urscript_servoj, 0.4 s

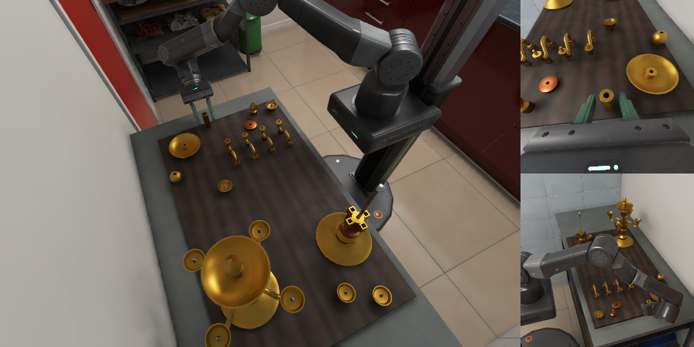R joints 31 72 42 40 94 52, 625 -227 912, 1 75 -66, 100 -2 0, 42. Torso joints 536. Base. Camera 686 476 1581, -18 -51 -84, -92 40 -4
servoj([0.5384, 1.2607, 0.7402, 0.7065, 1.6352, 0.9113])
rq_move(157)
set_torso([0.536])
set_base([0.000, 0.000, 0.0000])

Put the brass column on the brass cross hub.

servoj([0.5346, 1.2600, 0.7459, 0.7004, 1.6253, 0.9122])
rq_move(249)
set_base([0.000, 0.000, -0.0004])
